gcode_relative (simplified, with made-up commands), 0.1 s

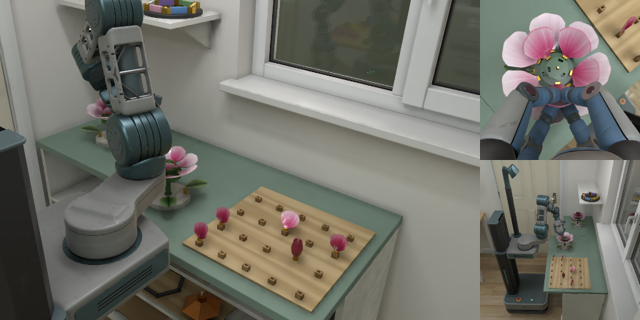R 399 219 149, 26 -33 -91, -96 -17 -21, 4, tips 0 -11 157, 11 0 156, 0 13 158, -13 0 157. Base. Camera -416 -664 771, 73 51 -47, 59 -81 4

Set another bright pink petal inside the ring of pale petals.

G91 G1 X0.0 Y0.0 Z0.0 A0.0 B0.0 C0.0 S8.4
M100 (thumb) 0.0 -2.4 0.2
M100 (index) 2.3 0.0 0.2
M100 (middle) 0.0 2.4 0.2
M100 (ring) -2.5 0.0 0.2
